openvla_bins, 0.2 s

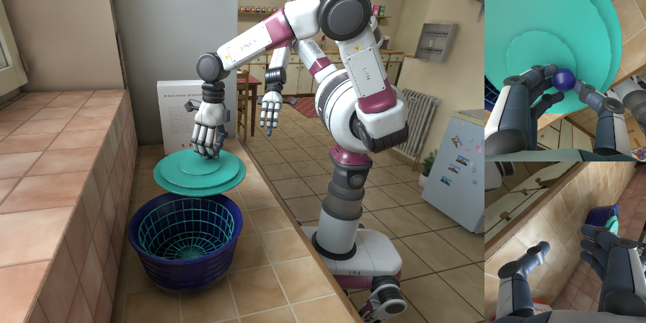R 101 -126 1043, -15 93 -34, -10 -36 -93, 47, tips 0 -33 145, 23 31 147, 0 31 147, -23 31 147. L -87 -30 805, -7 91 42, 57 -31 76, 26, tips 0 20 144, 23 -19 146, 0 -23 147, -23 -7 142. Camera 567, 2 -89 -46

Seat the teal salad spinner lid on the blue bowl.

128 128 128 128 128 128 94 128 128 128 128 128 128 128 128 128 128 128 128 125 146 97 128 128 128 22 128 128 128 128 128 128 128 128 128 128 128 128
